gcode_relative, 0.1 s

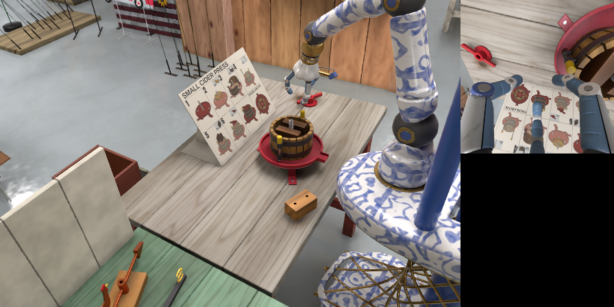R 488 -104 193, 23 -8 -97, 20 98 -3, 56, tips 0 -36 147, 31 18 147, -32 18 146. Base. Camera -172 945 914, 55 -55 -62, -75 -66 -8

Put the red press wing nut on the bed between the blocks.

G91 G1 X9.2 Y-21.3 Z-8.2 A0.6 B-1.8 C-3.4 S56.6
